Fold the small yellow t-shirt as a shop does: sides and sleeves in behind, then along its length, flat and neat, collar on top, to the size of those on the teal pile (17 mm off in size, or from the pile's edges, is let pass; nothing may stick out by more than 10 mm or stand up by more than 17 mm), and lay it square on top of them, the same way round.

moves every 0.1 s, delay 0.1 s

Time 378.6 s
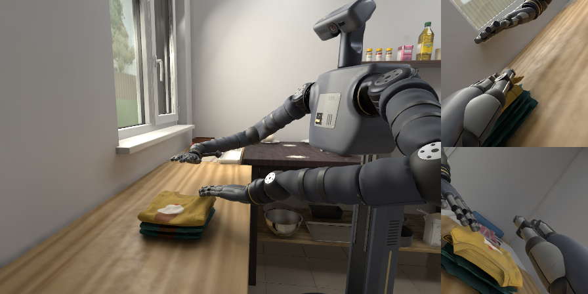C510 R472570477491571430491429430028t556604574i527643597m504651606r482645597l460623586e543540565 L506584427469591528567542439030t555396574i527356597m505346602r482355598l460378585e582525337

L498509500
L500509501
L500509500
L500508500
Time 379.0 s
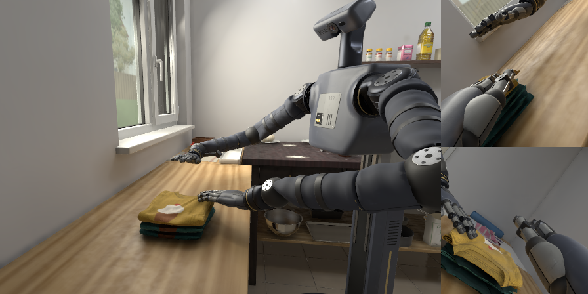C510 R472570477491571430491429430028t556604574i527643597m504651606r482645597l460623586e543540565 L505588427469591528567542439030t555396574i527356597m505346602r482355598l460378585e582528339

L500506500
L500504500
L500503500500500500500i500501500
Li500500499m500501501
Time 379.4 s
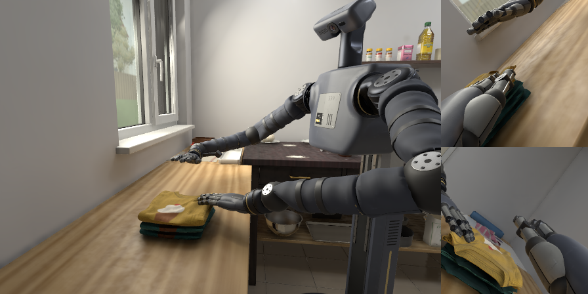C510 R472570477491571430491429430028t556604574i527643597m504651606r482645597l460623586e543540565 L505589427469590529567543439030t555396574i527356597m505346601r482355597l460377585e583529339

Li500500498
Li500500499
Li500500498r501500500
Li500500497
Lm500501500
Li501497493
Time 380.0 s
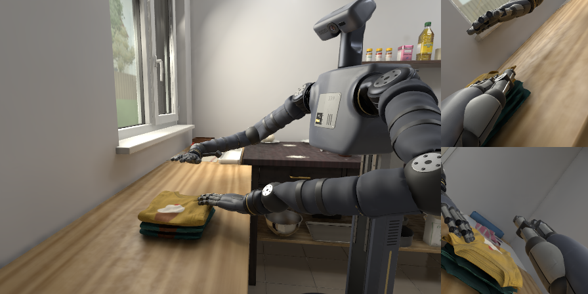C510 R472570477491571430491429430028t556604574i527643597m504651606r482645597l460623586e543540565 L505589427468590529567543439029t555396574i527357598m505346602r483355597l460377585e583530339

Li500497495
Li500499499r500500501
Li500502504m499501501
Li500502505
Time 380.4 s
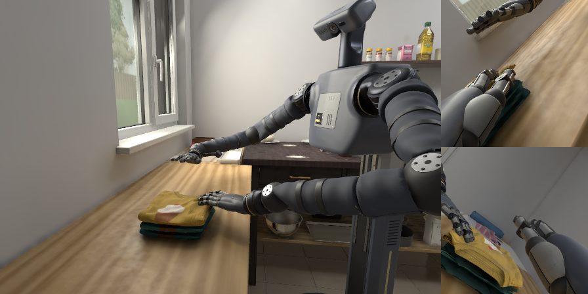C510 R472570477491571430491429430028t556604574i527643597m504651606r482645597l460623586e543540565 L505589427469591529567543439030t555396574i527355593m505347601r483354597l460377585e583529339

Li500502504r499500500
Li500501502m500500501r499499499
Lm500500502
Lr500500499
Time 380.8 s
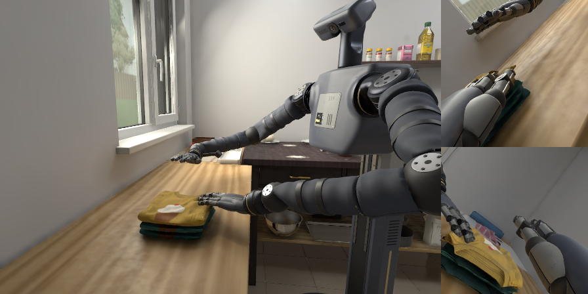C510 R472570477491571430491429430028t556604574i527643597m504651606r482645597l460623586e543540565 L505589427469590529567543439030t555396574i527357597m504347602r482354596l460377585e583529339

hold
Lm501500500r500500499
Lm500499498r500499498
Lm500499498r500499498
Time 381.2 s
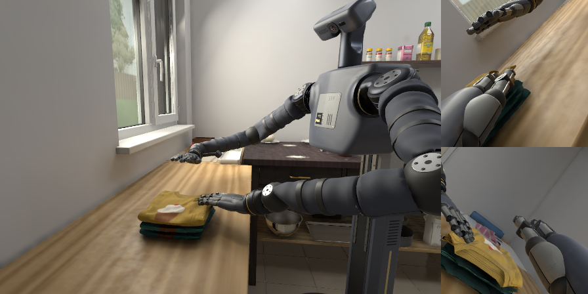C510 R472570477491571430491429430028t556604574i527643597m504651606r482645597l460623586e543540565 L505589427468590529567543439030t555396574i527357597m504346602r482356598l460377585e583529339

L499502500m500501500r500499497
L499503500m500501501r500499496
L499503500r499498495
Lr499497493
